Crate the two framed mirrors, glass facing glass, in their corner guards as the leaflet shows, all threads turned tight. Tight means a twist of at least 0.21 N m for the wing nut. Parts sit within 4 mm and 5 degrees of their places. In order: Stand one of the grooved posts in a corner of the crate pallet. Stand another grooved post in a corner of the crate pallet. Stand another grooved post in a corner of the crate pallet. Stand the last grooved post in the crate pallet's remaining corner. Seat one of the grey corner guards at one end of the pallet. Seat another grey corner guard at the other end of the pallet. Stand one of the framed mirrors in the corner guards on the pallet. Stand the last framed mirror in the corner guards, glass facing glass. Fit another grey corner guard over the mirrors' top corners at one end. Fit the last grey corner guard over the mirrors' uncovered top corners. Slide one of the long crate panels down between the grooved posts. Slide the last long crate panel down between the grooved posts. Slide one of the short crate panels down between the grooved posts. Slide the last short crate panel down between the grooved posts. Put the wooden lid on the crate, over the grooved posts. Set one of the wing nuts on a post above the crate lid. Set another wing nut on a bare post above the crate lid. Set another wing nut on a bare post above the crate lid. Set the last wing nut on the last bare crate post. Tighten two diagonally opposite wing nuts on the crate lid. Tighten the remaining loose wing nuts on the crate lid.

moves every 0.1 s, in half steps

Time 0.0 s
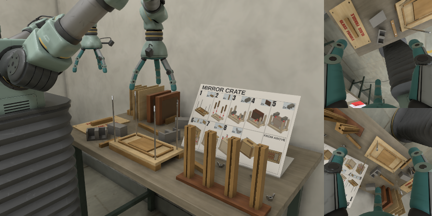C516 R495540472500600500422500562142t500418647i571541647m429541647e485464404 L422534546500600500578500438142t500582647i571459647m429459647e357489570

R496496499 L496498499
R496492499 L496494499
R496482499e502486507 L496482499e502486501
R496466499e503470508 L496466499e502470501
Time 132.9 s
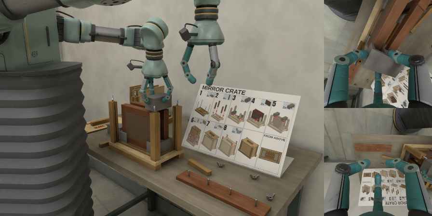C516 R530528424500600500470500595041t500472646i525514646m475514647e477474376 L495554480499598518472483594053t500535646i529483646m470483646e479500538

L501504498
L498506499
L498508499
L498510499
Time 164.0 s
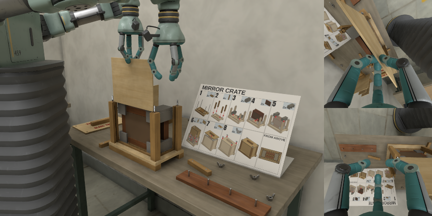C516 R506528444500600500469500595041t500472646i525514646m475514647e454474396 L473520488497600499432498426001t500511647i506496646m494496646e453465556

L496510500
L496510499
L496508499
L496496500
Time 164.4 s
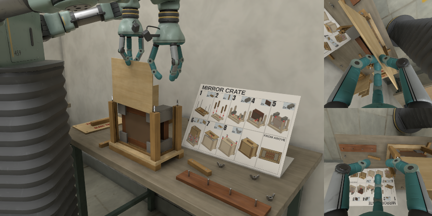C516 R506528444500600500469500595041t500472646i525514646m475514647e454474396 L473521488498600499432498426001t500511647i506496646m495496645e454466556

hold
hold
hold
hold
hold
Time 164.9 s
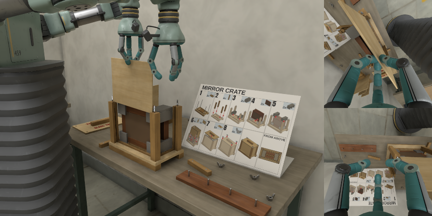C516 R506528444500600500469500595041t500472646i525514646m475514647e454474396 L473521488497600499432498426001t500511647i506496646m495496646e454466556

L498488499
L498480499
L496478499
L496486500
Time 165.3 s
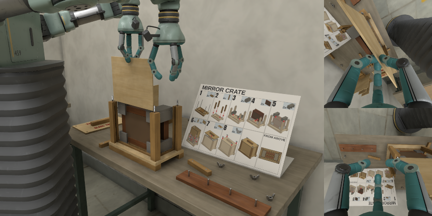C516 R506528444500600500469500595041t500472646i525514646m475514647e454474396 L473518488497600499432498426001t500511647i506496646m495496646e453464556

hold
hold
hold
L497496501498498499500
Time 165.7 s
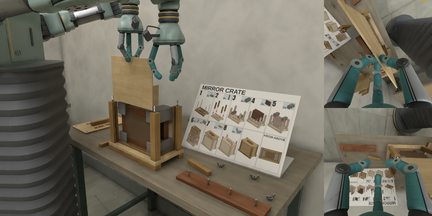C516 R506528444500600500469500595041t500472646i525514646m475514647e454474396 L473518488497600499432498426001t500511647i506496646m495496646e453464556

L497496501494498498500
hold
L497498501
hold
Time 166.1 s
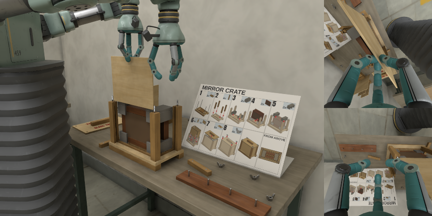C516 R506528444500600500469500595041t500472646i525514646m475514647e454474396 L473518489498600497433496426001t500511647i506496646m495496646e453465557

hold
hold
L496500500
L496504500
L494508500
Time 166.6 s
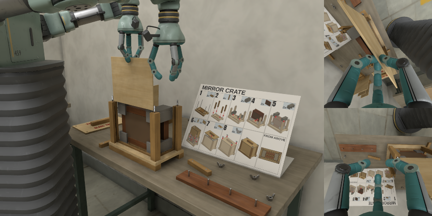C516 R506528444500600500469500595041t500472646i525514646m475514647e454474396 L473519489498600497433496426001t500511647i506496646m495496646e453465558

L496510500
L496512500
L497512501
L496510499
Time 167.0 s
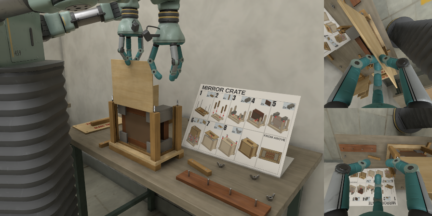C516 R506528444500600500469500595041t500472646i525514646m475514647e454474396 L472521489498600497433496426001t500511647i506496646m495496646e453467558

hold
L496500499
hold
hold
L498516499
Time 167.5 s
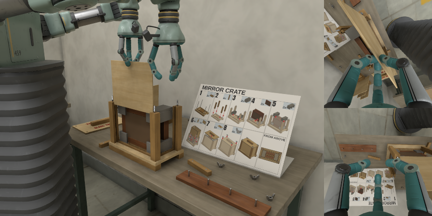C516 R506528444500600500469500595041t500472646i525514646m475514647e454474396 L472522489498600497433496426001t500511647i506496646m495496646e453467558

L498540499
L498572499
L498592499
L498606499
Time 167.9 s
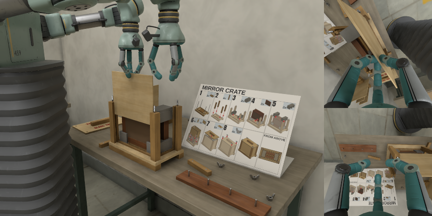C516 R506528444500600500469500595041t500472646i525514646m475514647e454474396 L473535488498600497433496426001t500511647i506496646m495496646e455474558

L497610501
L496612500500500500500
L496608500
L496592499
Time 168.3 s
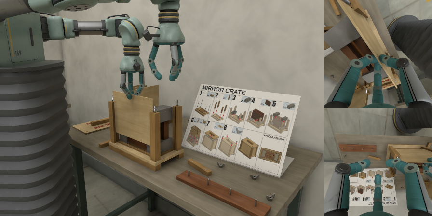C516 R506528444500600500469500595041t500472646i525514646m475514647e454474396 L473555489498600497433496426001t500511647i506496646m495496646e456487558

L498572499
L498548499
L496532500e500534496
L496516500e500524496
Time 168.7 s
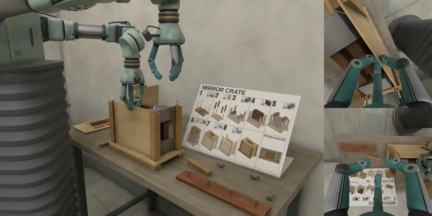C516 R506528444500600500469500595041t500472646i525514646m475514647e454474396 L472565488498600497433496426001t500511647i506496646m495496646e456494557

Le500510500
hold
hold
hold
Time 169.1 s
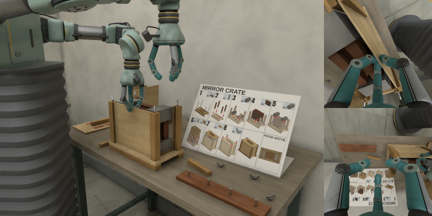C516 R506528444500600500469500595041t500472646i525514646m475514647e453475397 L472565488498600497433496426001t500511647i506496646m495496646e456496558

Lt500491496i490506494m509506494
Lt500497498i497502498m503502498
Lt500501500i501500500m499500500
Lt500502500i502499500m498499500
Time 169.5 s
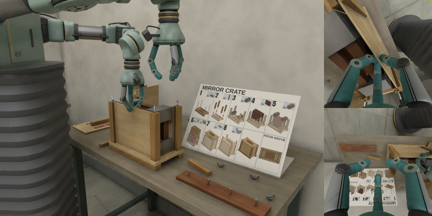C516 R506528444500600500469500595041t500472646i525514646m475514647e453474397 L472565489498600497433496426004t500513647i507495647m494495646e456495558

Lt500503500i503499500m497499500
Lt500504500i503498500m496498500
Lt500505499i507496499m493497500
L498498499t500502500i506497500
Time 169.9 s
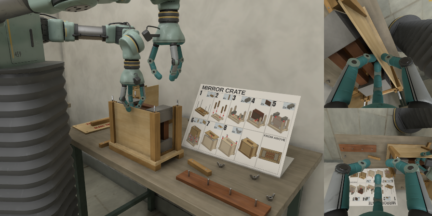C516 R506528444500600500469500595041t500472646i525514646m475514647e453474397 L472565489498600497433496426014t500517647i511493646m489493646e456495558

hold
Lm498499501
L498494499
L497476501
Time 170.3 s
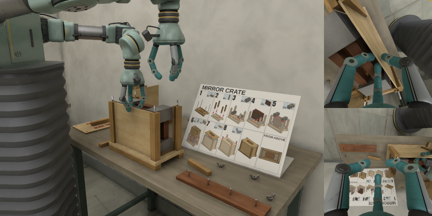C516 R506528444500600500469500595041t500472646i525514646m475514647e453474397 L473565488498600497433496426018t500517647i515491646m486491647e456495558

L497452507500498500500
L499436536500488500500
L498432572502476501500
L499436609502464501500
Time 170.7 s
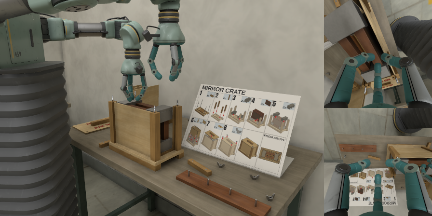C516 R506528444500600500469500595041t500472646i525514646m475514647e453474397 L473555496498600497440497420018t500517647i515491646m486491647e454489563

L500440630503456503500
L501450644503452503500
L502460648504450501500
L503474651504450501500
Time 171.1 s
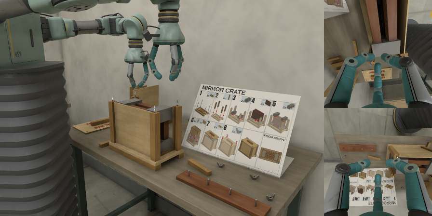C516 R506528445500600500469500595041t500472646i525514646m475514647e453474397 L474546522498600498465497406018t500517647i515491646m486491647e443484582

L503484651504450501500
L503490651504450501500
L501494650504452501500
L500496652504452500500
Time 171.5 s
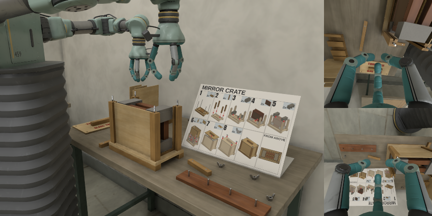C516 R506528445500600500469500595041t500472646i525514646m475514647e453474397 L474545549497600498495498400018t500517647i515491646m486491647e427484598

L502498653504452500500
L502498653504452500500
L503498651504450501500
L501498650504450500500
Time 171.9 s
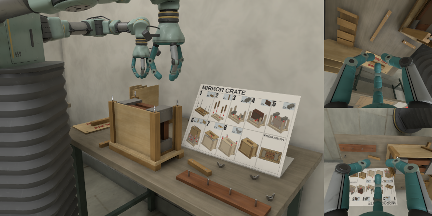C516 R506528445500600500469500595041t500472646i525514646m475514647e453474397 L475545576497600499525500403018t500517647i515491646m486491647e414485607

L502500648504450500500
L501510650504452500500
L502522648504452500500
L500538646504450500500
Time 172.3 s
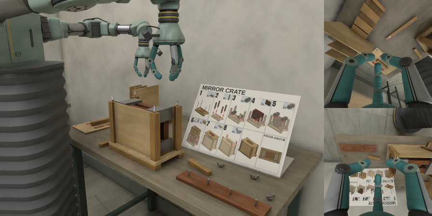C516 R506528445500600500469500595041t500472646i525514646m475514647e453474397 L476548603497600500553501415018t500517647i515491646m486491647e407487611

L501548637504450500500
L502554625504454500500
L502554608505462498500
L500542579505470498500
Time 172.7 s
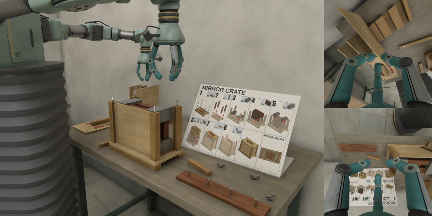C516 R506528445500600500469500595041t500472646i525514646m475514647e453474396 L477558626497600501574503433018t500517647i515491646m486491647e408490610

L499528553503480499500
L498512527503488499500
hold
hold
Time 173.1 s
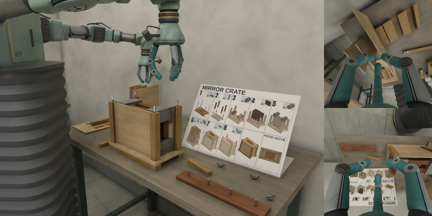C516 R506528445500600500469500595041t500472646i525514646m475514647e453474396 L477561631497600502579503438018t500517647i515491646m486491647e411492609

hold
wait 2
L498496495
hold
hold
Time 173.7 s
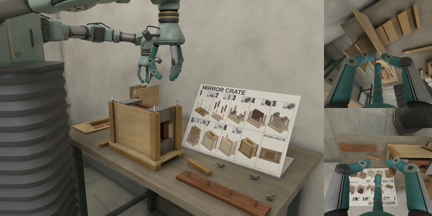C516 R506528445500600500469500595041t500472646i525514646m475514647e453474396 L477561631497600502579503438018t500517647i515491646m486491647e410492609

hold
L495510496t500503500i503499500m497499500
L494526498
L494542498
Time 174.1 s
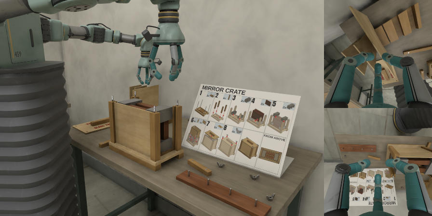C516 R506528444500600500469500595041t500472646i525514646m475514647e453474396 L476564631497600502579503438022t500519647i517491646m483490647e410493609

L496548499
L497542497
L497530497
L496514499
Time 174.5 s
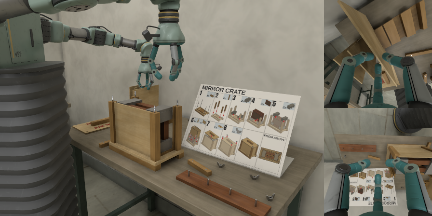C516 R506528445500600500469500595041t500472646i525514646m475514647e453474396 L477572631497600502579503438024t500520647i517490646m483490647e412496608

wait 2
L497496497
hold
Lt500495500i497502500m504502500
Lt500494500i496502500m505503500
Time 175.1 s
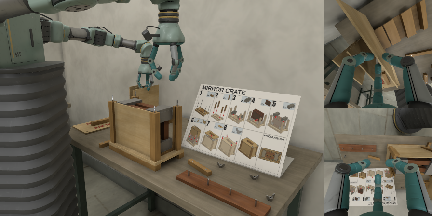C516 R506528445500600500469500595041t500472646i525514646m475514647e453474396 L476572631497600502579503438023t500519647i517490646m483490647e412497608

Lt500494500i496502500
Lt500494500i496502500m505503500
Lt500494500i496502500m505503500
Lt500494500i496502500m505503500
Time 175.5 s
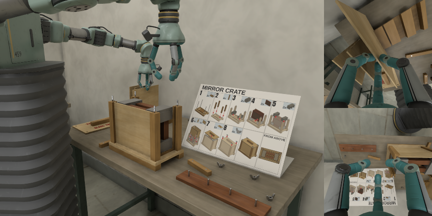C516 R506528445500600500469500595041t500472646i525514646m475514647e453474396 L476572631497600502579503438010t500512647i513493647m489493647e412497608

Lt500499499i496502500m506503499
Li500501500m506504499
Lt500496498i498501499m503503498
Lt500491496i494504496m507505495
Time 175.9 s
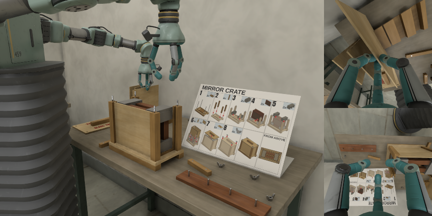C516 R506528445500600500469500595041t500472646i525514646m475514647e453474396 L476572631497600502579503438006t500512647i510494647m493495648e412497608

Lt500487494i489507493m511507492
Lt500486494i487509492m513510491
L497492497t500487494i489508493
L497474497m511510492
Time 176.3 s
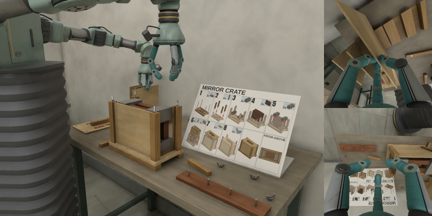C516 R506528445500600500469500595041t500472646i525514646m475514647e453474396 L476572631497600502579503438001t500509647i507494645m495494646e412497608

L497452497500502500500t500487493
L498428489500506500500
L500414478500514500500
L504404450498532499500
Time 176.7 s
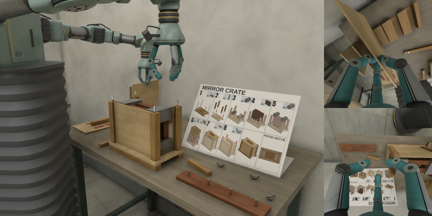C516 R506528445500600500469500595041t500472646i525514646m475514647e453474396 L477562630498600502576503436001t500509647i507494645m495494646e410493609

L508398424497552501500i491508494m510511492
L512392402497566501500
L513390394497572501500
L514388390497574501500
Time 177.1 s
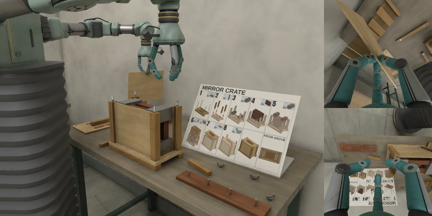C516 R506528444500600500469500595041t500472646i525514646m475514647e453474396 L479544615498600501549502413001t500509647i507494645m495494646e409485610

L512390389497574501500
L514398383498576499500
L514410377498576499500
L516430367498578499500t500486493m509511493
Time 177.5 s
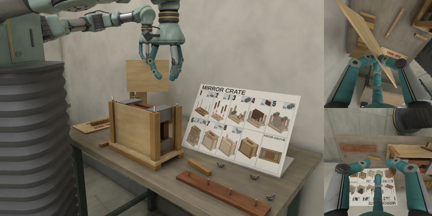C516 R506528445500600500469500595041t500472646i525514646m475514647e453474396 L482527595499600501505501400001t500509647i507494645m495494646e413477607

L517448359497578501500
L518468351497576501500
L520482347498572499500
L520488347498564499500
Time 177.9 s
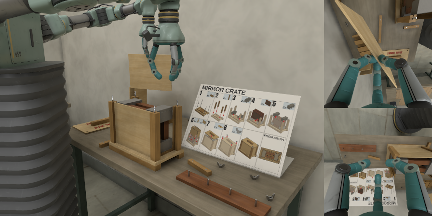C516 R506528444500600500469500595041t500472646i525514646m475514647e453474397 L486520569499600501459501409001t500509647i507494645m495494646e423471599

L519486349498556499500
L519476349498542499500
L518470351498530499500
L518460351498516499500
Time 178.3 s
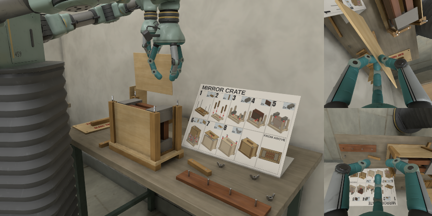C516 R506528445500600500469500595041t500472646i525514646m475514647e453474397 L490517543500600500434500424001t500509647i507494645m495494646e435467587

L519456355t500486492i492508495m508512493
L516454363
L514460377
L509482407
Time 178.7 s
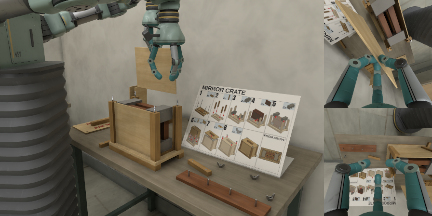C516 R506528444500600500469500595041t500472646i525514646m475514647e453474397 L493510519500600500432500426001t500509647i507494645m495495646e445462570

L505502442
L499512474
hold
hold
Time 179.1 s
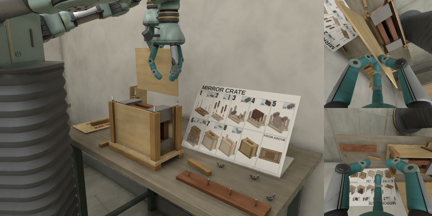C516 R506528444500600500469500595041t500472646i525514646m475514647e453474397 L494511511500600500432500426001t500509647i507494646m495495646e449462564

hold
hold
hold
Lt499485491i493508495m507512493
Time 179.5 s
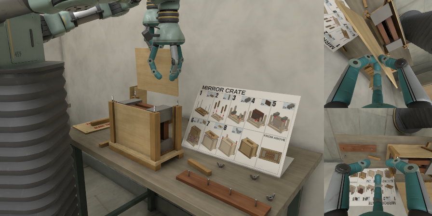C516 R506528444500600500469500595041t500472646i525514646m475514647e453474397 L494511511500600500432500426001t500509647i507494646m495495646e448462565

hold
hold
hold
L494514500495502502500t500487494i489508493m511509492
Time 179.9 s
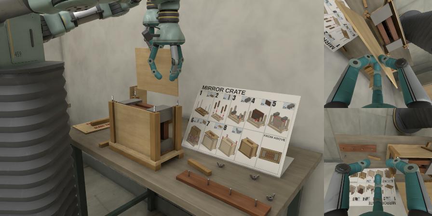C516 R506528444500600500469500595041t500472646i525514646m475514647e453474397 L494511511500600500432500426001t500509647i507494645m495495646e449462565

L492528499489504507500
L494538500
L496534500
L496522499
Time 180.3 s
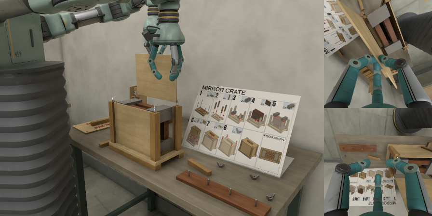C516 R506528444500600500469500595041t500472646i525514646m475514647e453474397 L494518511497600495431494428001t500509647i507494645m495494646e449467567

L496510499
hold
hold
hold
hold
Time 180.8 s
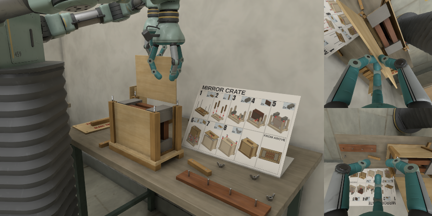C516 R506528444500600500469500595041t500472646i525514646m475514647e453474397 L494519511497600495431494428001t500509647i507494645m495494646e449468567

L493498495
L491498490500498500500
L491500490
L492502493
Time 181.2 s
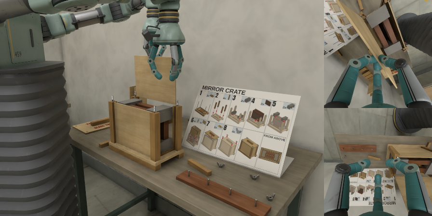C516 R506528444500600500469500595041t500472646i525514646m475514647e453474397 L493519510497600495432494427001t500509647i507494645m495494646e449468567

L495506496
L496508499
L498510499
L497510501
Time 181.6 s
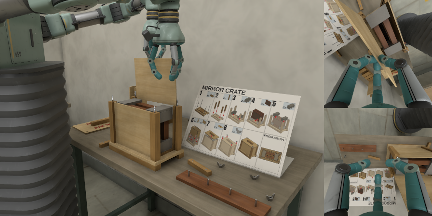C516 R506528444500600500469500595041t500472646i525514646m475514647e453474397 L493521510497600495432494427001t500509647i507494645m495494646e450470567

hold
L498496499
hold
L500494496
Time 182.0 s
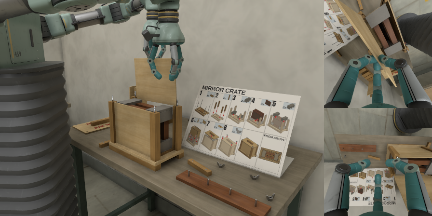C516 R506528444500600500469500595041t500472646i525514646m475514647e453474397 L493521510497600495432494427001t500509647i507494645m495494646e450470567

hold
Lt500487492i491508493m510510492
hold
L496492499
L496482499
